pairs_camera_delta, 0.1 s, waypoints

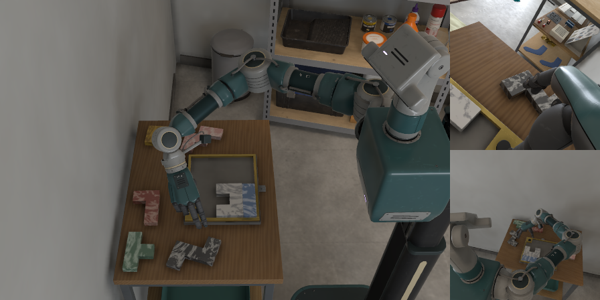R -79 167 1430, 19 66 72, 26 68 -69, 96, tips 15 -9 124, 24 102 126, 7 102 125, -10 41 66, -21 39 60. Base. Camera 1241, -1 -68 -74

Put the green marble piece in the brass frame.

position x=-31 y=+14 z=-13 rotation rx=+3.3 ry=+12.1 rz=+16.8 grip=-1 thumb thumb_x=+0 thumb_y=+0 thumb_z=+0 index index_x=+0 index_y=+0 index_z=+0 middle middle_x=+0 middle_y=+0 middle_z=+0 ring ring_x=+0 ring_y=+0 ring_z=+0 little little_x=+0 little_y=+0 little_z=+0 | base forward=+0 left=+0 turn_left=+0.0
